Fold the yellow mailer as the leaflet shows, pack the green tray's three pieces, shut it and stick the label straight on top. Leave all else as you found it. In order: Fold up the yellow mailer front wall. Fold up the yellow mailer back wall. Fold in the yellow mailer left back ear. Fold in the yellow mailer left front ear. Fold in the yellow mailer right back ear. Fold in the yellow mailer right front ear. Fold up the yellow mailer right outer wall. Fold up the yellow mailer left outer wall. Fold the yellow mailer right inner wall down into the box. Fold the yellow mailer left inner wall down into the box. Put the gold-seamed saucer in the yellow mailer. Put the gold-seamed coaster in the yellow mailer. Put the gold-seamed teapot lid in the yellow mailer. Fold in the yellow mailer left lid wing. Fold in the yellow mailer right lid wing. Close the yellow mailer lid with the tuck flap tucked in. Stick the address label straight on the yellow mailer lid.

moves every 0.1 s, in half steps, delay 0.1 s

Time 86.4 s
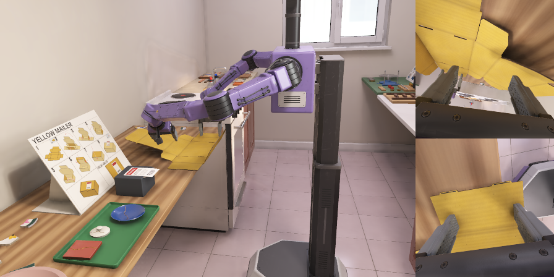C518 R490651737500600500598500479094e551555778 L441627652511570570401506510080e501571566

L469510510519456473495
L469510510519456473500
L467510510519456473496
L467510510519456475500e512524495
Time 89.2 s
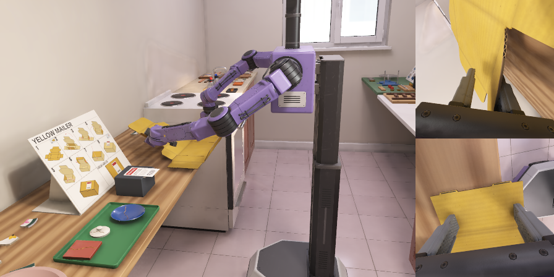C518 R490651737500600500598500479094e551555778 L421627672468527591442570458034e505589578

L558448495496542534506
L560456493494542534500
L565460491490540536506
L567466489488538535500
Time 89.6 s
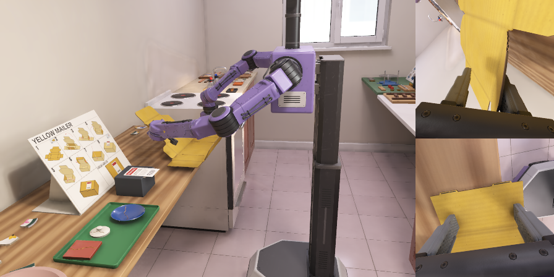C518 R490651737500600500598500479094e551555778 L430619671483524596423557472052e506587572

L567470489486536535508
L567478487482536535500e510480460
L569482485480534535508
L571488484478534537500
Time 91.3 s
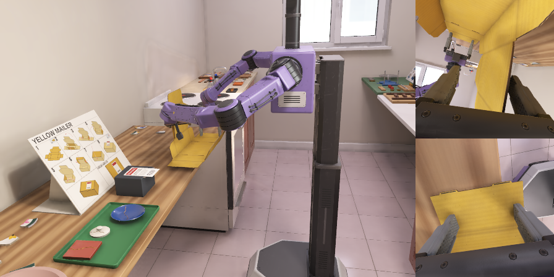C518 R490651737500600500598500479094e551555778 L457612663506547588400509503083e511577555

L558524471459528516505
L566528469457528516500
L570534468457528516500
L570538469463522512500
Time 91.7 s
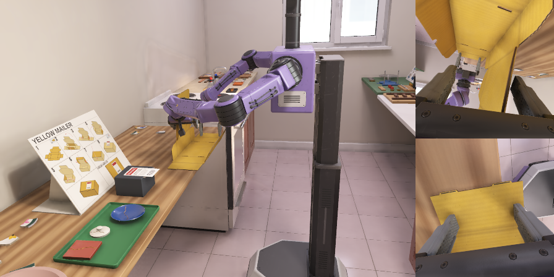C518 R490651737500600500598500479094e551555778 L465615659512563577401503513094e511572552

L567540475472514509500
L567544481480508505500e519498477
L567550483486504501500
L569560485490502499500
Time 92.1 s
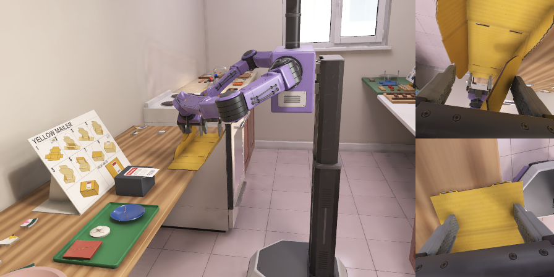C518 R490651737500600500598500479094e551555778 L476620655514575564402499522094e512569549

L569568485492502500500
L567572487
L557568489
L524532495
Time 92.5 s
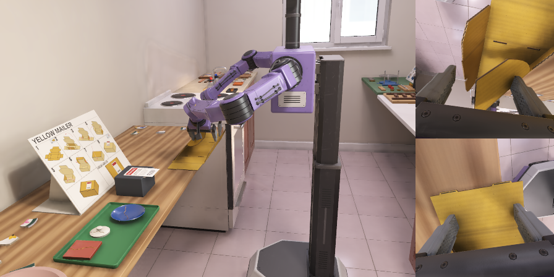C518 R490651737500600500598500479094e551555778 L487629652514578560403499523094e516570546

L488494501
L446456507500500498500e481492515
L415434512e471494527
L403436515502500498500e466496532
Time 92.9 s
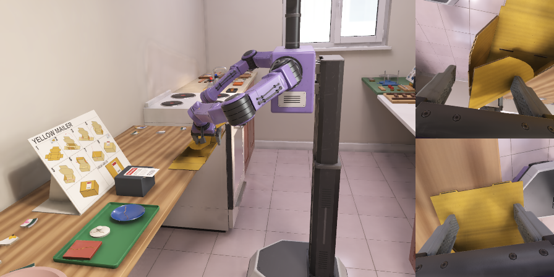C518 R490651737500600500598500479094e551555778 L488631651513579560403499523094e517570545

L405446515504500498500
L401462513506500498500
L395472513506500498500
L395484513506500498500
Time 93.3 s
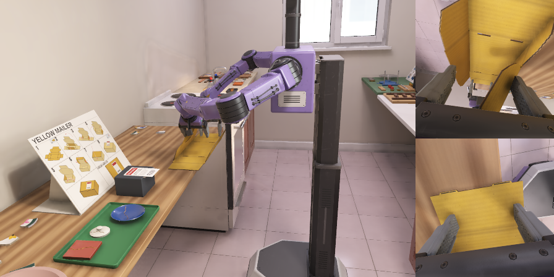C518 R490651737500600500598500479094e551555778 L475623653514578561403500523094e512570550

L401496511506500498500
L395510511506500498500e463516560
L387524510e462524572
L387532510
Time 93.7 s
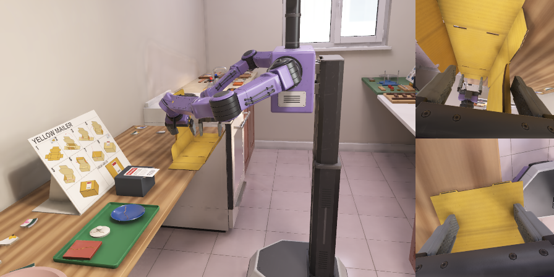C518 R490651737500600500598500479094e551555778 L460621655515575564403500523094e506570557

L401538509
L432530507
L460520504500498500500
hold
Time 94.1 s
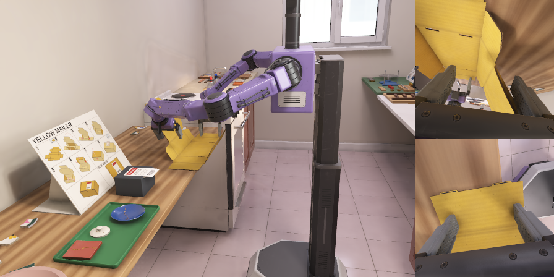C518 R490651737500600500598500479094e551555778 L445625656516574565403500524094e501573569

hold
hold
L496504502
L494504498500500500492
L485508479500498502500
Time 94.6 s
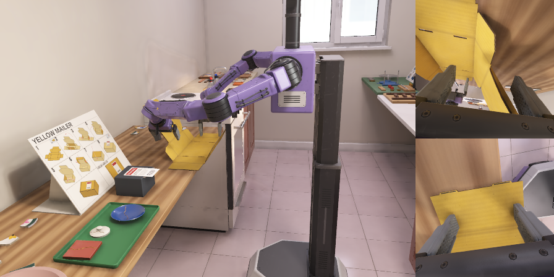C518 R490651737500600500598500479094e551555778 L443626656515574565403500523094e500574570

L476516455502494506475
L461530432499490510500
L450546421499486514469e520516471
L445562435495486516500
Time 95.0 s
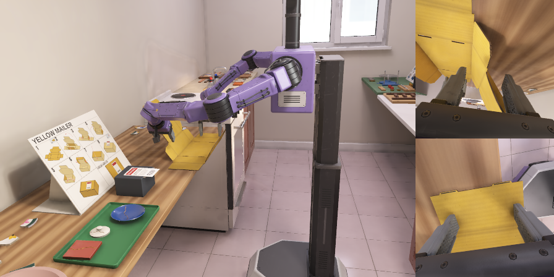C518 R490651737500600500598500479094e551555778 L441628651512574566402498521061e501574568

L446572459491486518468
L452580492491488518500
L465578516495488514500
L498564536504494506500
